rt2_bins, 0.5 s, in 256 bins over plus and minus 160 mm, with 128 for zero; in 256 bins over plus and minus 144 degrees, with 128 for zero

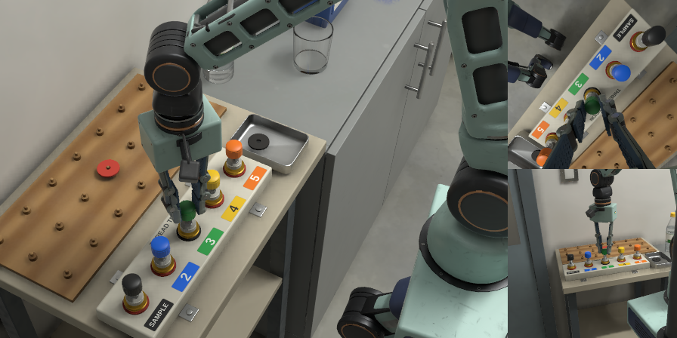R 438 88 99, 1 0 -100, 67 74 1, 25. Camera 115 690 961, 22 -62 -76, -94 -35 1

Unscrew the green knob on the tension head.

0 128 128 128 128 128 153 219
